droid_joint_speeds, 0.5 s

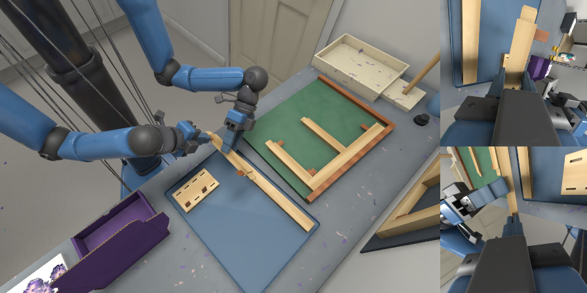R joints -38 3 111 34 -83 44, 371 166 177, 1 71 -70, -1 -70 -71, 2. L joints 25 -1 111 48 -108 -1, 439 209 149, 23 -68 -70, 4 -71 70, 37. Torso joints 734. Base. Camera 705 -31 776, -40 31 -86, 66 75 -4

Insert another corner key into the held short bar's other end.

[-0.03, 0.01, -0.06, -0.01, 0.06, -0.01, 1.00, 0.00, 0.00, 0.00, 0.00, 0.00, -0.01, 1.00, 0.000, 0.000, 0.000, 0.000]
